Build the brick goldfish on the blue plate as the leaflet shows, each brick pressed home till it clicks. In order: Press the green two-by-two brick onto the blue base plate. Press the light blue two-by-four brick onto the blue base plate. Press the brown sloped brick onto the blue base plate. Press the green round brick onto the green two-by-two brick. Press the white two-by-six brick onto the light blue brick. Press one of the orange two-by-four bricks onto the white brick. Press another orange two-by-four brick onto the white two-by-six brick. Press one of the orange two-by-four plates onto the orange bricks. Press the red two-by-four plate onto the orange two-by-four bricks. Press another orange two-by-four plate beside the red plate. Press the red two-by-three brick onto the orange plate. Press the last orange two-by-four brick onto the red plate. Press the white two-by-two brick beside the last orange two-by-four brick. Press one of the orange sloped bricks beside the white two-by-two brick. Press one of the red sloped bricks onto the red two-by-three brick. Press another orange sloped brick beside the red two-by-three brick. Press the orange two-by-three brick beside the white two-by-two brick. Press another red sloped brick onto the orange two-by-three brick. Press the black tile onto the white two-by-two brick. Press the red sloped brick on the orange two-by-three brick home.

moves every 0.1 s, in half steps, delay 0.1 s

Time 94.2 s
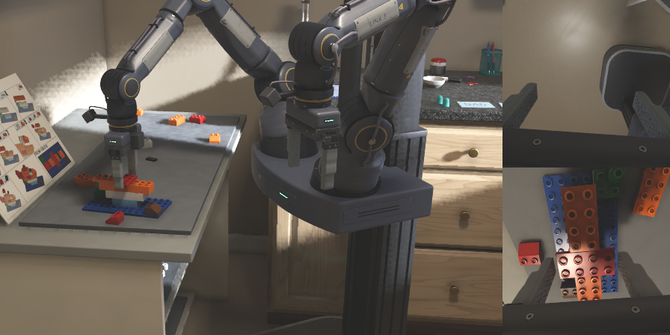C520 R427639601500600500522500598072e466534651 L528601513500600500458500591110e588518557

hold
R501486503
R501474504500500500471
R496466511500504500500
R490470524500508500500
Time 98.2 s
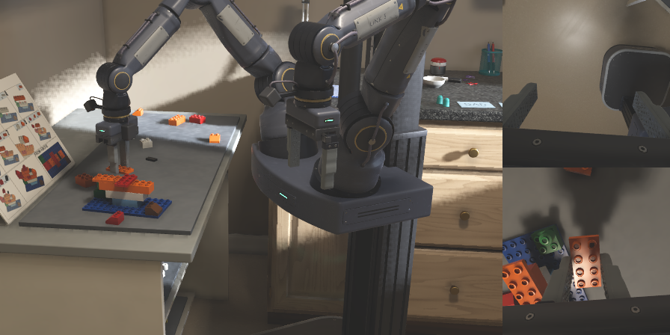C520 R422636619500600500540501592031e469529661 L528601513500600500458500591110e588518558

R585478401500472500500
R570500422500478500500
R550506445498484499500
R526516473
R509522490500496500500
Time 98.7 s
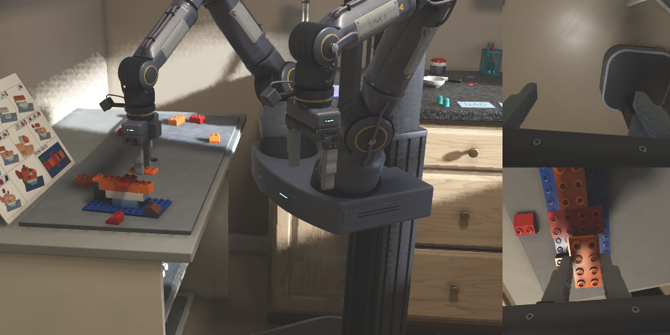C520 R439633598500600500521500598031e472528652 L528601513500600500458500591110e587518557

R502518501
hold
hold
hold
R499502504
R497506503498502499500
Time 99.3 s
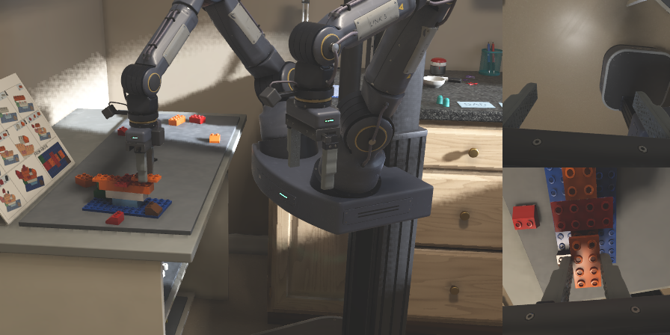C520 R439636598500600500521500598031e472529651 L528601513500600500458500591110e588518557

R495506503
R497506503
R499506502
R501508503
hold
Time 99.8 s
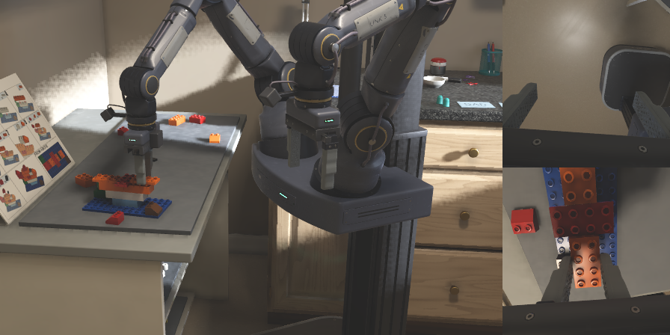C520 R438638598500600499521500598031e471530651 L528601513500600500458500591110e588518557

R501502503
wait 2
R501508503
R503512503
R503518503
R503522503
R503520503
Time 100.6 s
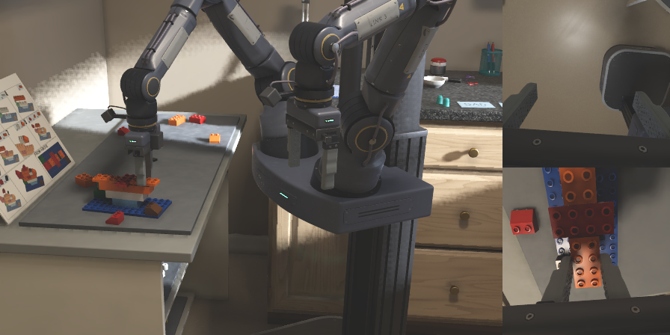C520 R439639598499600499521501598031e470531650 L528601513500600500458500591110e587518557

hold
hold
R501508503
R501500503501500498510
R501498503501500498509
hold
